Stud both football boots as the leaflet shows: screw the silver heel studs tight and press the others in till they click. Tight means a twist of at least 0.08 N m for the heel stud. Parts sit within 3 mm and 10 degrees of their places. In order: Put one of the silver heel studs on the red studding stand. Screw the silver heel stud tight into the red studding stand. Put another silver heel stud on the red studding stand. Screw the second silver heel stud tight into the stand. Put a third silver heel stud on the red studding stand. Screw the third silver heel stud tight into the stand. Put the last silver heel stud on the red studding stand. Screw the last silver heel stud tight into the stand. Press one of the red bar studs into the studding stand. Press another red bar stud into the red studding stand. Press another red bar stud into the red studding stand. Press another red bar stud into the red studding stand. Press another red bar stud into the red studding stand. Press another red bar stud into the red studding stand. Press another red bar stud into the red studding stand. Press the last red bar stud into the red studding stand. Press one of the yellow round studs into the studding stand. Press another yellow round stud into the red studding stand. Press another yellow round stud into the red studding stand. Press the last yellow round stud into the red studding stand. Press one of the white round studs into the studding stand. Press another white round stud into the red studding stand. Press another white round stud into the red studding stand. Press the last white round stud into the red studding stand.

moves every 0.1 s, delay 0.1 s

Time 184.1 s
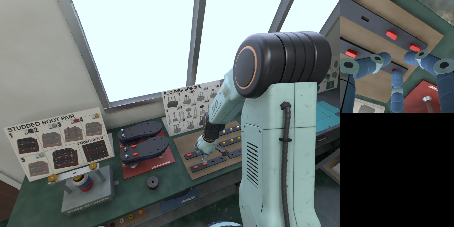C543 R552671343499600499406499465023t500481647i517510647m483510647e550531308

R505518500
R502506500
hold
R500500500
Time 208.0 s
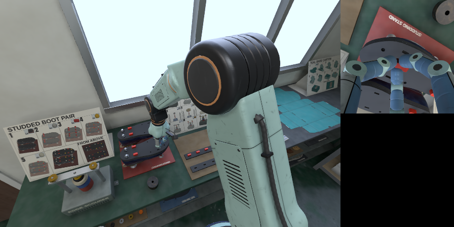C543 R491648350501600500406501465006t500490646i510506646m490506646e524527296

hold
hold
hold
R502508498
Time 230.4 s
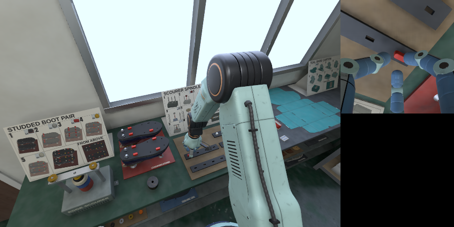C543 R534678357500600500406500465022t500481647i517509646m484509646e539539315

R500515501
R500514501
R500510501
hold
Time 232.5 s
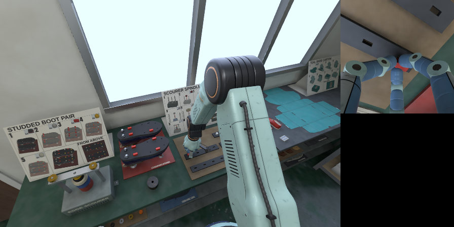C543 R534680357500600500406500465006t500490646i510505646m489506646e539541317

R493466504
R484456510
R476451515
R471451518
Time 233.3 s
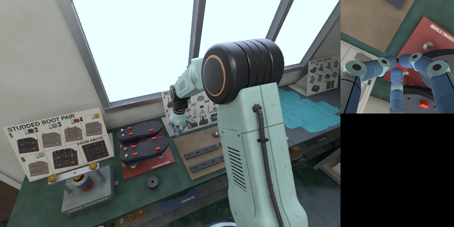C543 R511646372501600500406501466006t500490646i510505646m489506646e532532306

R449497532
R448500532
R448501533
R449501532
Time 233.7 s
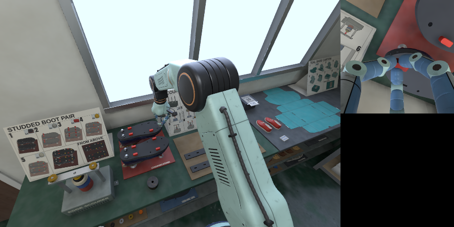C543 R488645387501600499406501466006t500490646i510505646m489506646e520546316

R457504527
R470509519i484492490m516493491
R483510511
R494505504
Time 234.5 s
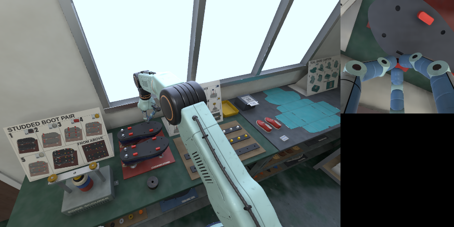C543 R474650396500600500406500466006t500490646i510505646m490506646e512562322

R501514500
R501509500
R500505500
R500504500
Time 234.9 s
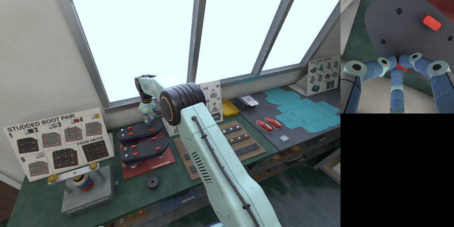C543 R474654396500600500406500466006t500490646i510505646m490506646e512563323

hold
hold
R500504500t500513493i480491487m519491488
R500507500t500520487i471486477m528486479
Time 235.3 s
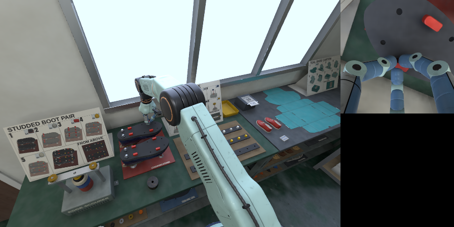C543 R474655396500600500406500466006t500491645i510505646m490506645e512564323

R500509500t500522486i470485475m529485477
R500511500t500522486
Rm529485477
Rt500522485i471484477m528484477
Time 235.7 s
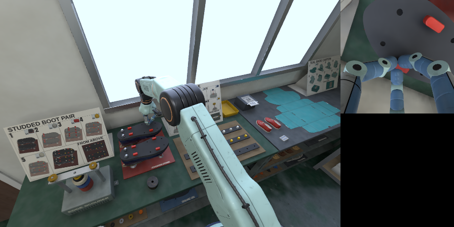C543 R474656396500600500406500466004t500492645i509505645m490505645e512564324

R500505500
R500501500
R500498500
R500496500
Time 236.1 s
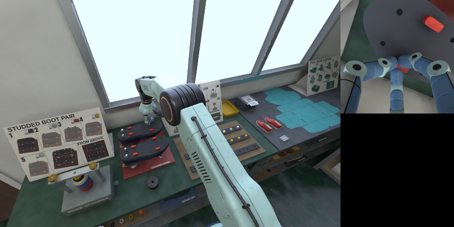C543 R475655396500600500406500466004t500492645i510505645m490505645e512564323

R500495500
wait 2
R500498500t500512493i484491489m516491490
R500499500t500500499i499500500m501500500
Rt500498500i502501500m498501500
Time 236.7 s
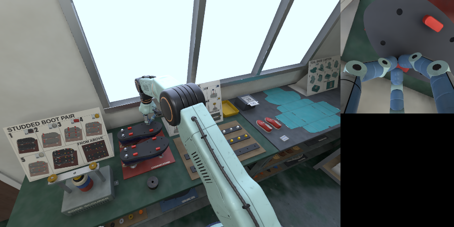C543 R474655396500600500406500466007t500490645i511505646m489506646e512564323

R501498500t500496500i503502500m497502500
R503487500t500494500i504503499m495503499
R510477499t500493501i504504500m495503501
R530480499500501500500i503503501m497502501
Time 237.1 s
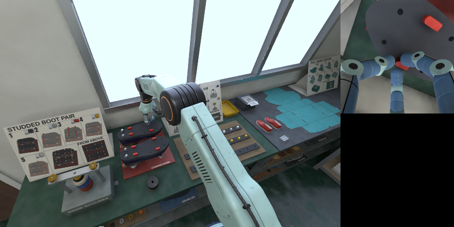C543 R475651396500600500406500466016t500485645i514507646m486508645e514560322

R551489499500502500500t500497501
R561496499500503500500
R564499499500503500500
R563503499499503500500
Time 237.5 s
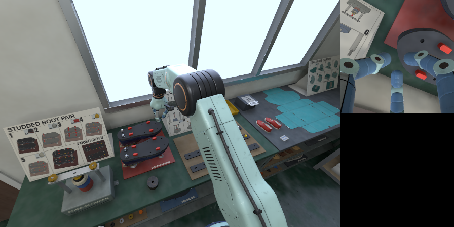C543 R497647395500600501405500469022t500481646i517510647m484509646e526548320

R563507499499503499500
R562510500500503499500m500501500
R562512499500503499500
R562513499500503500500
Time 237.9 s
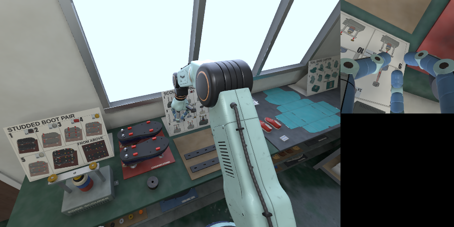C543 R525650395500600500404500473022t500481646i517510647m484510646e539545320

R561513499500503500500
R561514499500504499500
R561514499500503499500
R561513499500503499500
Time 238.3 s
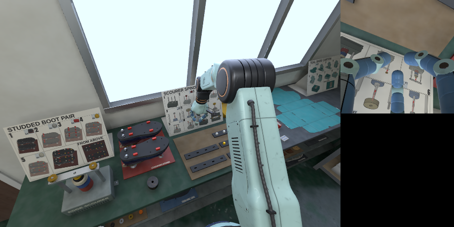C543 R552656394500600500402500478023t500481646i517510647m484510646e552546322

R563513499500503499500
R562514499500503499500
R562514499500503500500
R561514499500503500500
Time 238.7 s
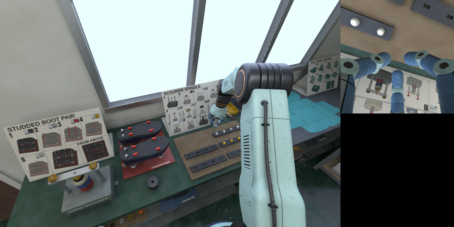C543 R579662393500600500402500482023t500481646i517510647m484510646e565551324

R563514499501503499500
R563513499501503499500
R560513499500503499500
R560514499500503499500
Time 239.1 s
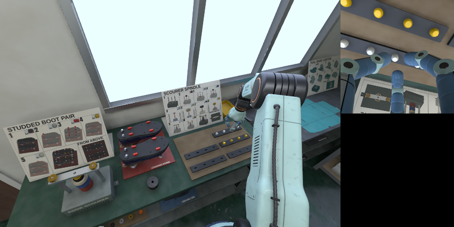C543 R607668392499600500401499487023t500481646i517510647m484510646e580560326

R557515499500503499500
R541520499
R521523499501501499500
R507515500
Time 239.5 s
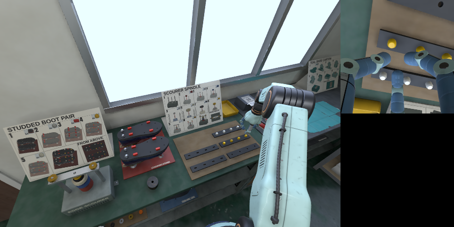C543 R627676392500600499400500490023t500481646i517510647m484510646e590571327

R501504500
R500500500500500500500
hold
hold
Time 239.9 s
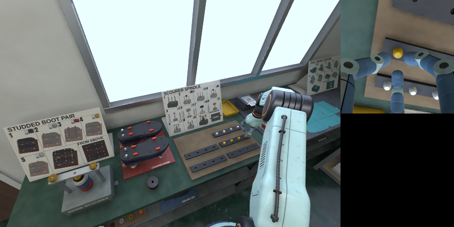C543 R629678392500600500400500490023t500481646i517510647m484510646e591572327

R500509498
R500516497
R500515498
R500510499
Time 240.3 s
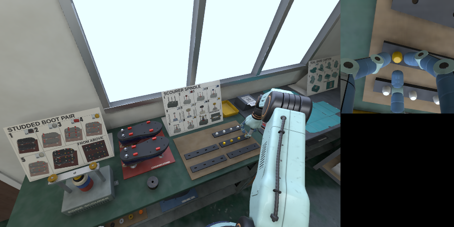C543 R629682391500600500400500490023t500481646i517510647m484510646e591574328

R500504500
hold
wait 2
Rt500505500i496497500m503497500
hold
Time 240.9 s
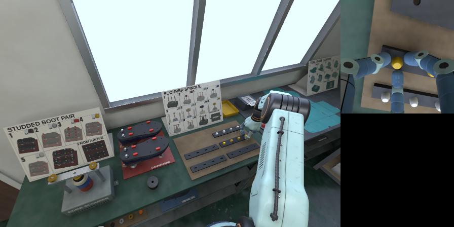C543 R629684391500600500400500490022t500481646i516510647m484510646e591575328

Rt500505500i495497500m504498500
Rt500505500i495497500m504498500
Rt500503500i499500500m504498500
Rt500502498i496498497m503498498
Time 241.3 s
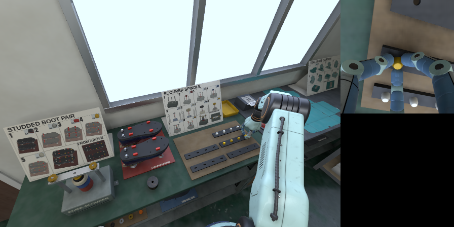C543 R629684391500600500400500490013t500487647i513507648m487508647e591575328

R500501500t500506496i490494494m508495495
Rt500507496i489493494m509495494
R500498500i490494495
R500493500
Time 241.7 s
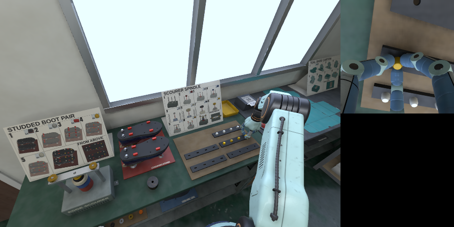C543 R629684391500600500400500490011t500487646i512506646m488507646e591575328

R499485500m508496496
R497477499
R488474497500501500500
R474477495500502500500i490495494m509495495
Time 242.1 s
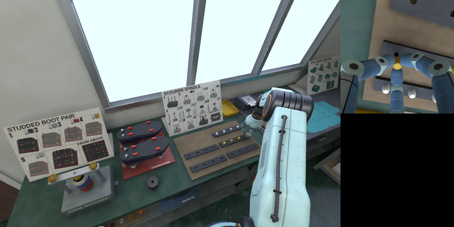C543 R628677391500600500400500491011t500487646i512506646m488507646e589567326

R463482493t500508496
R459487492499502500500i489494494m510495495
R458489492
R459490492500502501500i489494494m511494494
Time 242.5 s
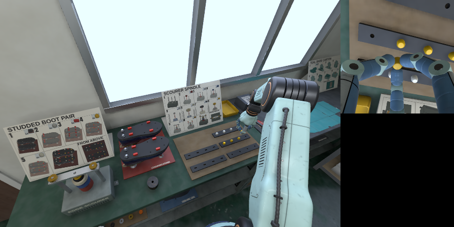C543 R612669388501600500400501494011t500487646i511506646m488507646e579555324

R458489492500502501500t500509496i488493494m512494494
R457489492499502500500i487493493m512493493
R457489492499502500500
R458490491500502501500t500509495
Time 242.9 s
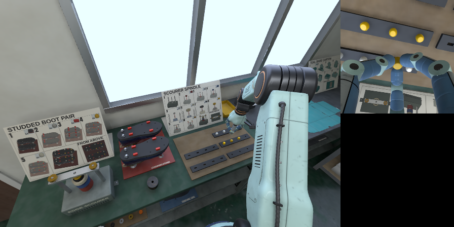C543 R593665384501600500400501497010t500488646i511506646m488506646e569546320

R459490491500502501500
R458489492499502500500
R458489492499502500500
R457489492500502501500
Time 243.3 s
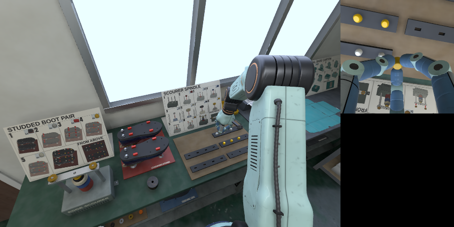C543 R574660380501600500400501500010t500488646i511506646m488506646e559539316

R458489492500502501500
R458489491499502501500
R458490491499502500500
R458490492500502500500
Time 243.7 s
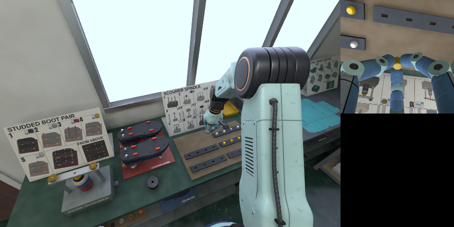C543 R556655377500600500400500503010t500488646i511506646m488506646e550534312

R457489492500502501500
R458489491499502501500
R458490492500502501500
R459490492500502500500
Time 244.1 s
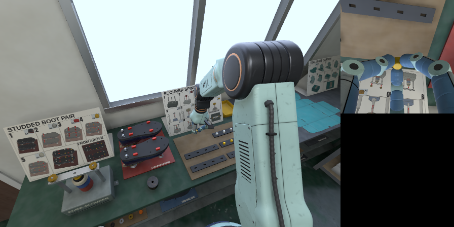C543 R537651373501600500400501506010t500488646i511506646m488506646e542531307

R458491492499502500500
R457492492500502501500
R457494491500502501500
R458495491500502501500t500509496i487492492m513494493
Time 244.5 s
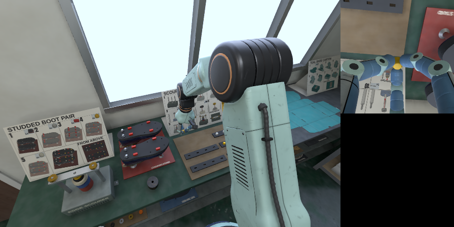C543 R518647370500600500400500510010t500488646i511506646m488506646e534530304

R458497491499502500500
R456499491499502500500
R457500492500502501500
R457500491500502501500
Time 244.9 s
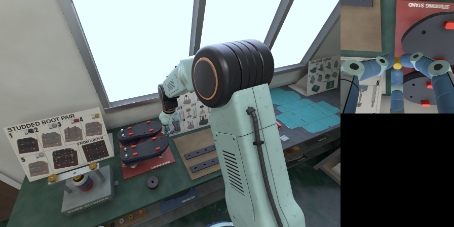C543 R499646366501600500401501513010t500488646i511506646m488507646e526531303

R457500491500502501500
R457500491500502500500
R462504493500502500500
R472512495
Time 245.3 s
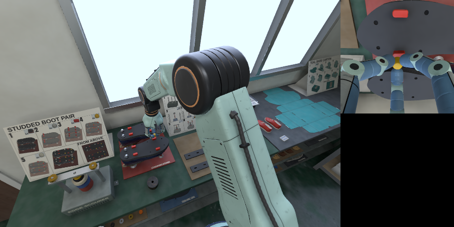C543 R481646362501600500401501516010t500488646i511506646m488507646e518535302

R484513497
hold
R499501499500500501500
hold
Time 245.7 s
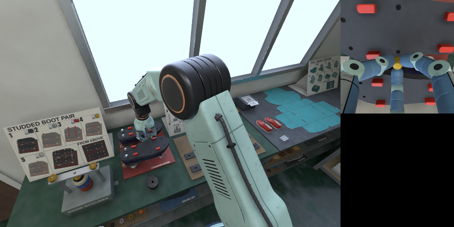C543 R475650361501600500401501517010t500488646i511506646m488507646e515537303

hold
R501506499
R502512497
R502512497
